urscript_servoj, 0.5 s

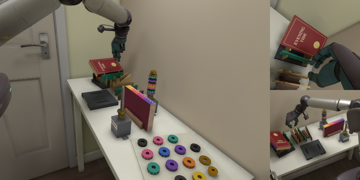R joints 7 58 57 66 -23 50 -58, 618 312 188, 15 -5 -99, 1 100 -4, 15, tips 15 32 124, 23 62 125, 6 62 125, -10 40 66, -21 39 60. Torso joints 674. Camera 325 -567 414, 39 83 -40, 92 -39 8
servoj([0.1178, 1.0156, 0.9985, 1.1520, -0.4018, 0.8645, -1.0190])
rq_move(215)
set_thumb([0.015, 0.032, 0.124])
set_index([0.023, 0.062, 0.125])
set_middle([0.006, 0.062, 0.125])
set_ring([-0.010, 0.040, 0.066])
set_little([-0.021, 0.039, 0.060])
set_torso([0.674])

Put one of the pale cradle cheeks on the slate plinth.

servoj([0.0902, 1.1650, 1.0388, 0.9974, -0.4205, 0.9869, -1.2819])
set_thumb([0.015, 0.031, 0.124])
set_ring([-0.010, 0.040, 0.067])
